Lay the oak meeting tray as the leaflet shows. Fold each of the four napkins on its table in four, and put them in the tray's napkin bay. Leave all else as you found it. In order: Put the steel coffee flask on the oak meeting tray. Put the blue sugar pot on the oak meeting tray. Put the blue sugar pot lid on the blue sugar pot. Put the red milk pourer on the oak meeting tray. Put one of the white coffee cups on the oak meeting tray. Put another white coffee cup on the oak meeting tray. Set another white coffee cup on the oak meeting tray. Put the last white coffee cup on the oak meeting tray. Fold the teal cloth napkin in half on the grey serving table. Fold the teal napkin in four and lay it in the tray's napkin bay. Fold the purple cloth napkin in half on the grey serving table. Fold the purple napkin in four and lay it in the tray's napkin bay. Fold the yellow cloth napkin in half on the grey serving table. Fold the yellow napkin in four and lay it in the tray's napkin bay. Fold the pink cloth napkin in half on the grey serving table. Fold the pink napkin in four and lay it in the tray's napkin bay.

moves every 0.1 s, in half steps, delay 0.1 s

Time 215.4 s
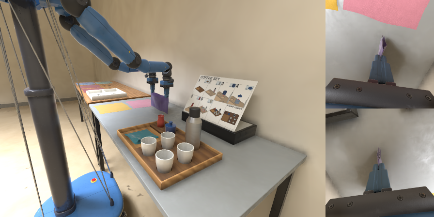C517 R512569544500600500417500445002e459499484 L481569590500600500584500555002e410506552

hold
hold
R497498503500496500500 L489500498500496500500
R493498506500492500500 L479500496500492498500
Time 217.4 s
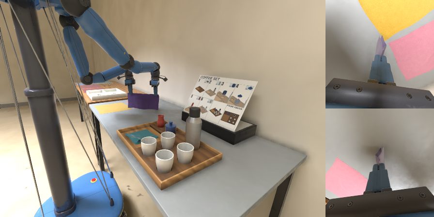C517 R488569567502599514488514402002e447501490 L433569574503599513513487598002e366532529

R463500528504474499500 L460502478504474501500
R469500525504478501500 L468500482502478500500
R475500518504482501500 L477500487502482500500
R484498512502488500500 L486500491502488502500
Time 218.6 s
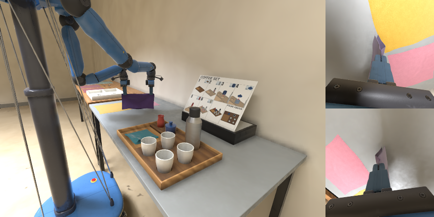C517 R479569574499599517510517402002e444499494 L424570569499599517491483598002e356533523

hold
hold
hold
hold
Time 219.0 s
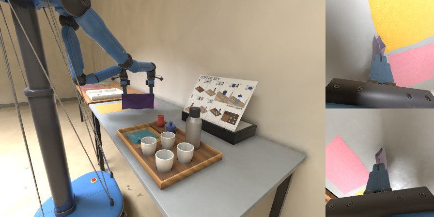C517 R479569574499599517510517402002e444499494 L424570569499599517491483598002e356533523

hold
R501506494 L501506494
R502516489 L501514487
R503524483 L501524484
R502528479 L502528479
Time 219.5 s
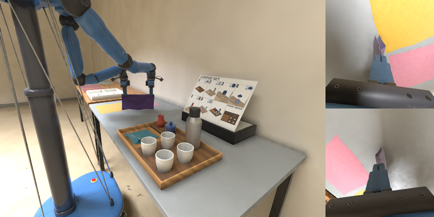C517 R479572573499599517510517402002e444501492 L424572568499598517491483598002e355533523

R502528471504500501500 L504528471504498499500
R504524462506500501500 L502526463506500499500
R505522458508500500500 L503524458508500500500
R503522456510498500500 L503522456508500500500
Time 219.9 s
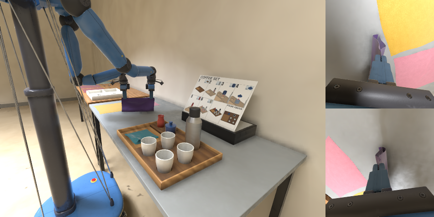C517 R480577567498598519510519402002e442507486 L425577562499598520491480598002e352533521

R503524456511498502500 L503524456510500500500
R503528458511500502500 L505526458511500502500
R506530462513500501500 L504528460511500502500
R505532464513500501500 L504530462510500500500
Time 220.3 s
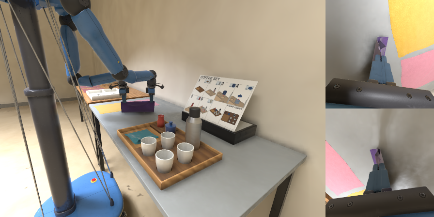C517 R481584556497596528510528405002e439519472 L426584551497596528491471595002e348533521

R505532464513500501500 L503532465513500501500
R503532465513500501500 L503532465513500501500
R504532462513500501500 L504532462510500500500
R504532462512500499500 L502532463510500500500
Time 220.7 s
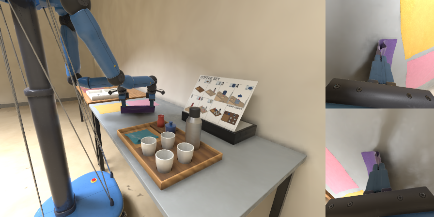C517 R482591549496593537510537408002e436524463 L426591543497593537491462592002e349533522

R503530467510500500500 L503530467511500502500
R503528469511500502500 L503528469511500502500
R502524473508500500500 L504524472508500500500
R503520475506500501500 L503520475506500501500
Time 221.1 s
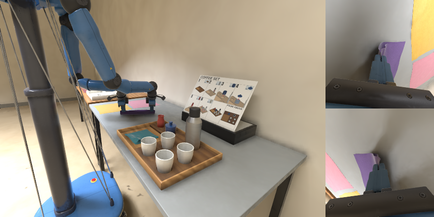C517 R482597542495590544509544411002e434526457 L427597537496590544491455589002e351533522

R501518477506500501500 L501518477504500501500
R503518477506500501500 L501516477504500499500
R502516479 L502514479504500499500
R501512484504500499500 L501512484
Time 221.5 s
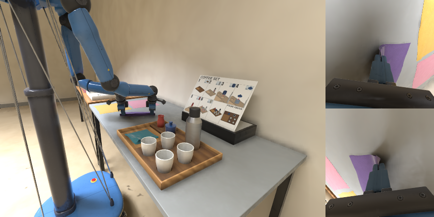C517 R483601536495587548509548413002e432528453 L428601531496588548492452587002e354533521

R500506492 L500506492
hold
hold
hold
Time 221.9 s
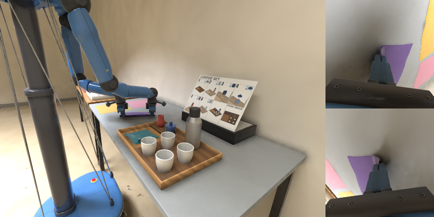C517 R483603534495587550509550414002e432528451 L428603529496587549492451587002e355533521

L500500500502500502500
hold
hold
R500498502
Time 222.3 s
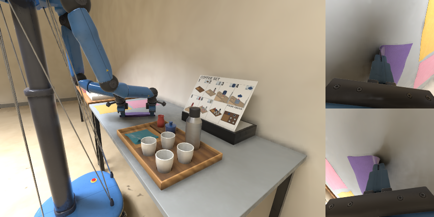C517 R483603534495587550509550414002e432528451 L428603529496587550492450586002e356533521

hold
R498500500
hold
hold
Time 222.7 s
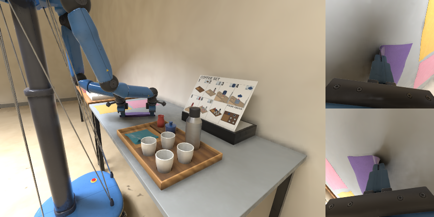C517 R483603534495587550509550414002e432528451 L428603529496587550492450586002e356533521

R500498500500500500520 L500500500500500500520
hold
R500500500
hold
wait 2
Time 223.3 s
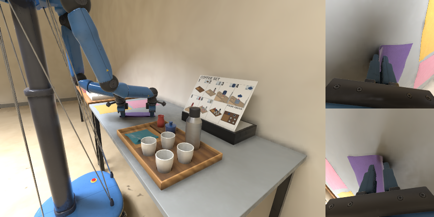C517 R483603535495587550509550414022e432528451 L428603529496587550492450586022e356533521

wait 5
L500498502
hold
hold
hold
